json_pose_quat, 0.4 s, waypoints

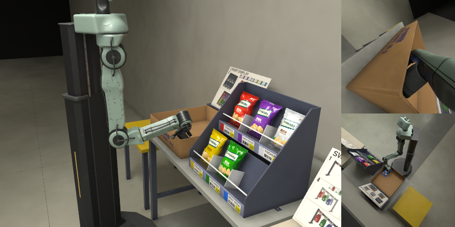R 256 371 793, 23 41 -88, -87 50 1, 71, tips 20 13 149, 31 103 150, 8 104 150, -13 49 75. Base. Camera 1146 -1014 1562, -56 76 -33, 81 59 -1
{"arm": {"position": [0.256, 0.371, 0.793], "rotation": [0.209, -0.484, 0.841, 0.124], "gripper": 0.071, "thumb": [0.020, 0.013, 0.149], "index": [0.031, 0.103, 0.150], "middle": [0.008, 0.104, 0.150], "ring": [-0.013, 0.049, 0.075]}, "base": [0.000, 0.000, 0.000]}

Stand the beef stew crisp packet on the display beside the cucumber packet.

{"arm": {"position": [0.253, 0.380, 0.876], "rotation": [0.246, -0.463, 0.833, 0.178], "gripper": 0.068, "thumb": [0.020, 0.015, 0.149], "index": [0.031, 0.100, 0.150], "middle": [0.009, 0.101, 0.150], "ring": [-0.013, 0.050, 0.074]}}
